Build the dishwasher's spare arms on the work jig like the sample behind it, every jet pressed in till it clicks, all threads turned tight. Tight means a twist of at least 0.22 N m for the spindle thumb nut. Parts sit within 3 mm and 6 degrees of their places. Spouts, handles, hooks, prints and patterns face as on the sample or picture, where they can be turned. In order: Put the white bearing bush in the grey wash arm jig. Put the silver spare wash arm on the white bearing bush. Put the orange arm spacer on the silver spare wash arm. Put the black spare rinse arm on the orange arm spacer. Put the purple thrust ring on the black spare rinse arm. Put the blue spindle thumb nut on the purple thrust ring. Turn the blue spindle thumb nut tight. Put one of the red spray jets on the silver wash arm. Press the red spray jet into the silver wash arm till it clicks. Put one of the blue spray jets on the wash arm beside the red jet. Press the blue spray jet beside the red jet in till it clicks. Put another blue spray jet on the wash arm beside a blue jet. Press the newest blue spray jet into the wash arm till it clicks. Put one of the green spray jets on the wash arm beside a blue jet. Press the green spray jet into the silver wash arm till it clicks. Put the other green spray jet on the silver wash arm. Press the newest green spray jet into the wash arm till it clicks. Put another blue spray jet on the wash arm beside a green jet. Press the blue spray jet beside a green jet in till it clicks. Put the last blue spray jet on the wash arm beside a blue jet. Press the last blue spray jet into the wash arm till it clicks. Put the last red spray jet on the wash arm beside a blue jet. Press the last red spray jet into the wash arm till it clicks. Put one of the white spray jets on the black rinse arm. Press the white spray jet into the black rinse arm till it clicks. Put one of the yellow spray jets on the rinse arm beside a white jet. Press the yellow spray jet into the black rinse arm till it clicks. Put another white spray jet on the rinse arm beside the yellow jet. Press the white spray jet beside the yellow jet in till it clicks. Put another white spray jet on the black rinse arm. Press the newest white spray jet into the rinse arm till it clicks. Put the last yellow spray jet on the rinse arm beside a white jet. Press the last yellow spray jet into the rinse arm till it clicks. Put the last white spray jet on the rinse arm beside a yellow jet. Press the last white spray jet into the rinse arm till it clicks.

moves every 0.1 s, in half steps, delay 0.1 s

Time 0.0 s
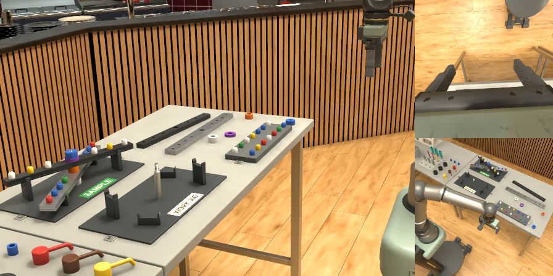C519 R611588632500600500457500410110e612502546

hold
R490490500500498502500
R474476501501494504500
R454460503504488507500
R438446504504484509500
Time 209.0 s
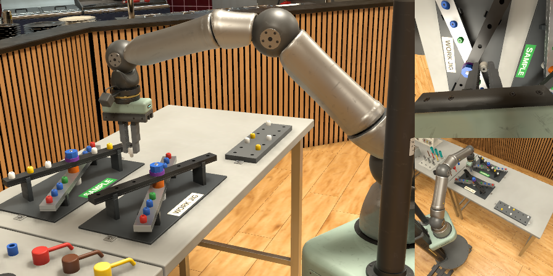C519 R446616567501600500404501528015e530547540

R431498420
R446536435
R465570458
R482574479
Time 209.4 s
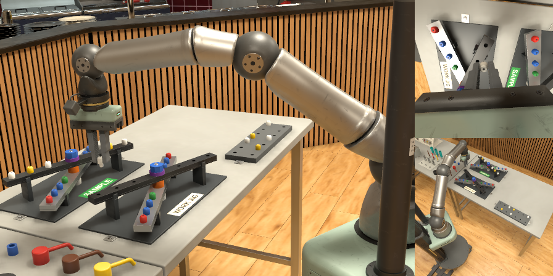C519 R433621551501600500404501528015e521558535

R495558495
R500530500
R502510500
hold
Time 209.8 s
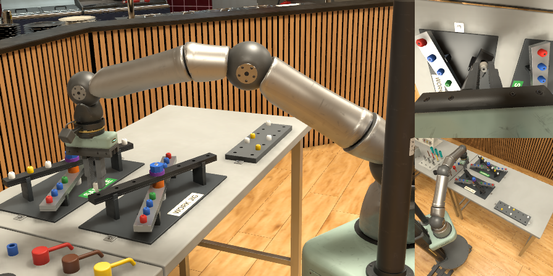C519 R431631550500600500404500528015e519559535

hold
R500500502
R501502504
R501504504
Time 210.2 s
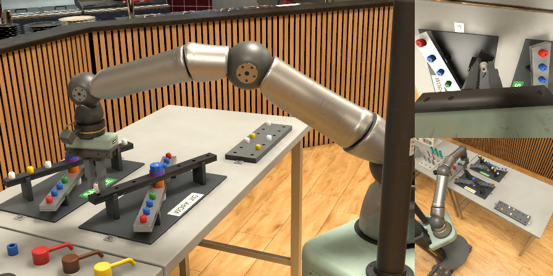C519 R431631550500600500404500528015e519559535

R500508500
R500510500
R502510500
R500508502
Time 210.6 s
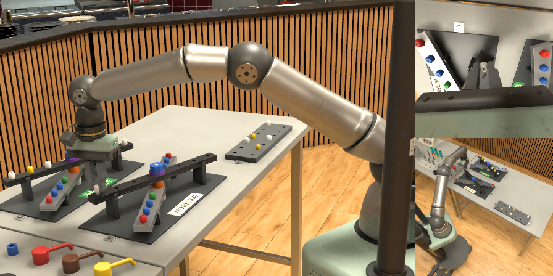C519 R432633550500600500404501528015e519559535

hold
hold
R500502500
R500504500500500502510
R500504500
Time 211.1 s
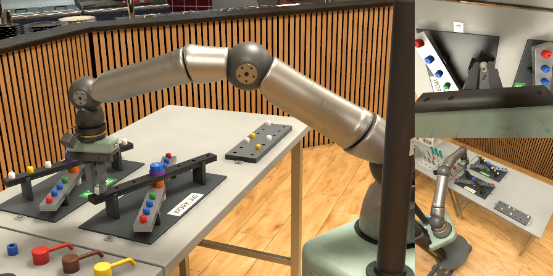C519 R432634550500600500404500528023e519559535

hold
hold
R500498500
R500490500
R500482500
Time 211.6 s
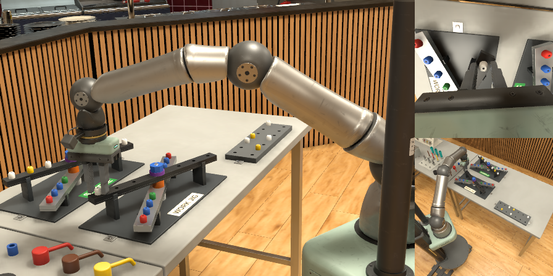C519 R432634550500600500404500528025e520559535

R500482498
R500486498
R500492498
hold
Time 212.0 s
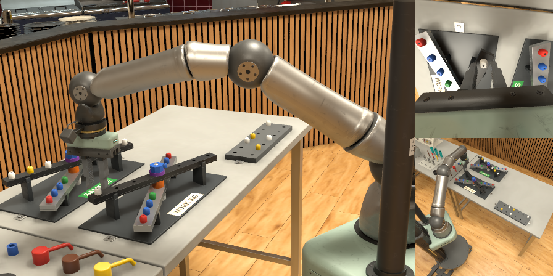C519 R432630550500600500404500528025e520558535

hold
R500500500500500500475
R500502500
hold
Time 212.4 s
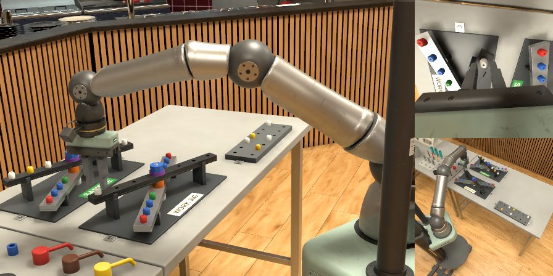C519 R432630550500600500404500528000e520558535

hold
R500502500
R500510500
R500516500
R500520500
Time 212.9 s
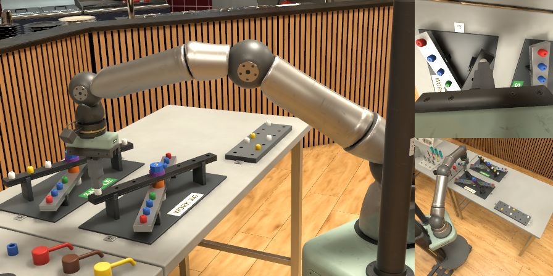C519 R431631550499600500404499528000e520558535

R500528500
R500530500
R500532500
hold
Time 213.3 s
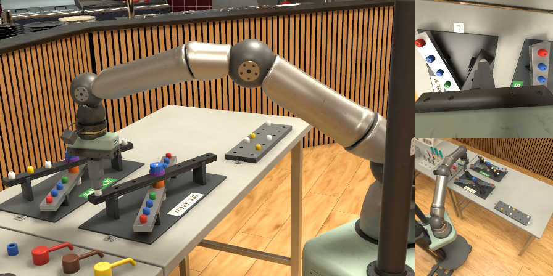C519 R431631550499600500404499528000e520558535

hold
R500514500
R500496500
R500476500
R502456500
R510442508
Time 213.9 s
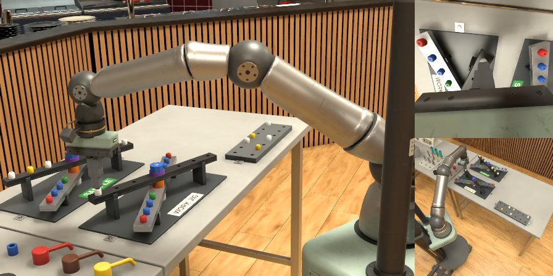C519 R432628550500600500404500528000e521558535

R521440522500500500530
R542462547
R562490565
R572508573e548452515
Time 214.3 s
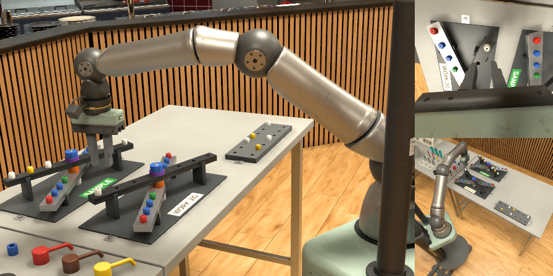C519 R439618557500600500404500528030e528549538

R572516573
R570518574
R572516577
R572518575
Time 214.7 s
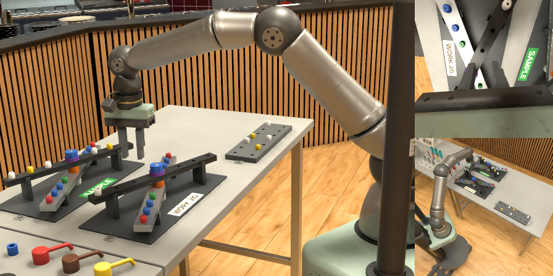C519 R455621574499600500404500528030e538541542

R572518573
R572518573
R570516574
R570518576
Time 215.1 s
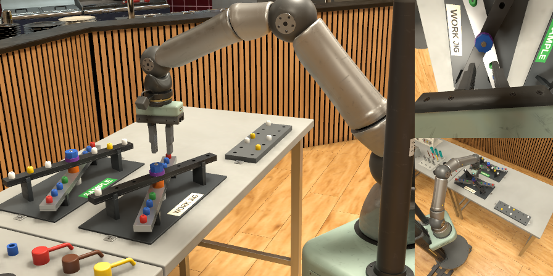C519 R471625590499600500404500528030e546536548

R572518575
R572518573
R572518573
R572518575
